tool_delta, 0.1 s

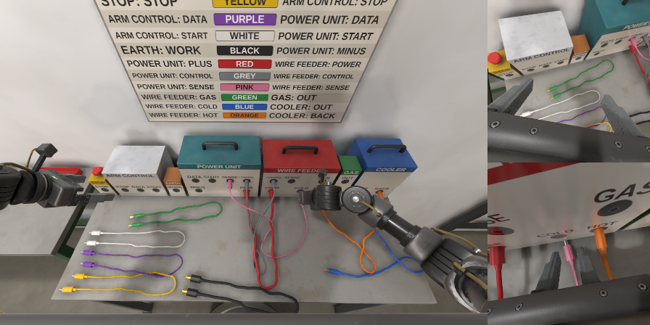R 251 745 420, -2 87 50, 100 0 4, 27. L -415 505 313, 28 82 50, 88 0 -48, 110. Base. Head 0 51. Camera 820, 0 78 62, 100 0 0

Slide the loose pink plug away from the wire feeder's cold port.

R499497503500500500500 L500500500 B500500500 E500500
